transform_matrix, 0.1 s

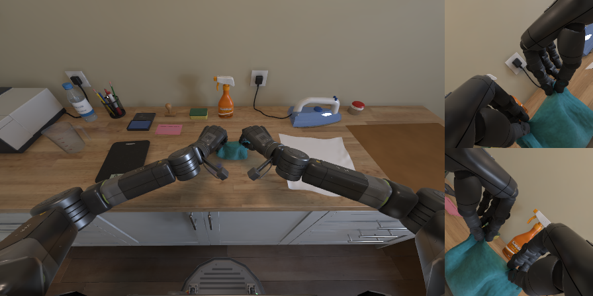R 507 -83 1029, 56 24 -80, 68 42 60, 0, tips 15 41 125, 23 53 127, 4 55 125, -12 47 122, -27 49 109. L 508 -4 1029, 55 -24 -80, -68 42 -60, 0, tips 15 -41 125, 20 -54 127, 4 -51 125, -13 -47 121, -28 -49 109. Base. Head 0 48. Camera 71 -1 1480, 67 0 -74, 0 -100 0
right matrix: -0.480 0.680 0.555 0.507 0.874 0.423 0.237 -0.083 -0.074 0.599 -0.797 1.029; gripper: 0.000; thumb: 0.015 0.041 0.125; index: 0.023 0.053 0.127; middle: 0.004 0.055 0.125; ring: -0.012 0.047 0.122; little: -0.027 0.049 0.109
left matrix: -0.480 -0.680 0.554 0.508 -0.874 0.423 -0.238 -0.004 -0.072 -0.599 -0.798 1.029; gripper: 0.000; thumb: 0.015 -0.041 0.125; index: 0.020 -0.054 0.127; middle: 0.004 -0.051 0.125; ring: -0.013 -0.047 0.121; little: -0.028 -0.049 0.109
base: 0.000 0.000 0.000
head: -0.001 0.836

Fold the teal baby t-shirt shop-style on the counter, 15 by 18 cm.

right matrix: -0.480 0.680 0.555 0.500 0.874 0.423 0.237 -0.082 -0.074 0.599 -0.797 1.022; thumb: 0.018 0.064 0.115; index: 0.020 0.038 0.120; middle: 0.004 0.050 0.123; ring: -0.012 0.047 0.121; little: -0.028 0.050 0.109
left matrix: -0.480 -0.680 0.554 0.501 -0.874 0.423 -0.238 -0.004 -0.073 -0.598 -0.798 1.022; thumb: 0.018 -0.064 0.115; index: 0.020 -0.038 0.120; middle: 0.004 -0.046 0.123
head: -0.004 0.834
